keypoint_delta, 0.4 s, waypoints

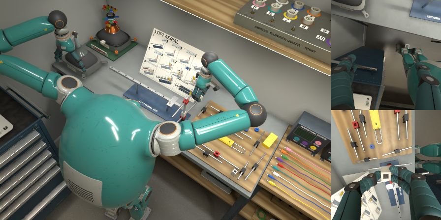R 228 944 836, -1 100 -1, -70 -1 -72, 16, tips 0 -17 145, 12 16 147, -12 16 147. L -403 852 935, 0 100 0, 89 0 -46, 126, tips 0 75 145, 12 -74 147, -12 -74 147. Base. Camera 1186, 5 78 62, 100 -6 0

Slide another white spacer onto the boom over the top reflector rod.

R437463531486501489512501506t500506498i500495498m500496499 L500500500500501500500501500 B500500500
